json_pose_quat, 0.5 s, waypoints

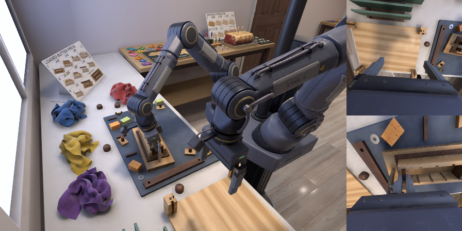R 502 -70 889, -24 3 -97, -12 -99 0, 9. L 471 251 1064, 0 0 -100, 0 -100 0, 110. Base. Camera 743 493 1486, -40 -71 -58, -88 48 2
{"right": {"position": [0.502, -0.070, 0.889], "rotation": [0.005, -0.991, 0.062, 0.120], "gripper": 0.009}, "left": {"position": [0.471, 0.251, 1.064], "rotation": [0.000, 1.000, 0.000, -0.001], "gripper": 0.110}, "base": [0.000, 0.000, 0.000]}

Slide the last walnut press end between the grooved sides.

{"right": {"position": [0.502, -0.071, 0.878], "gripper": 0.000}}
